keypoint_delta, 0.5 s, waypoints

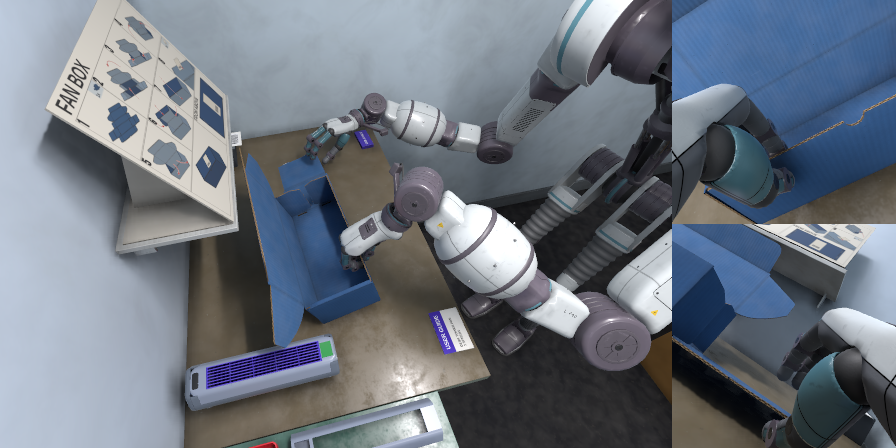R -75 789 903, -58 70 -41, -58 -71 -40, 50, tips 22 23 154, 30 93 155, 6 94 155. L 47 720 460, 9 99 13, 94 -13 31, 0, tips 21 -54 151, 28 -71 154, 5 -72 154. Base. Camera 846, -2 79 61, 100 3 0

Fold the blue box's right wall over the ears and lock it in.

R461470494506498489516504486t500500500m500500500 L532518510469505489468499488t505471486i501520492m501511494 B500500500
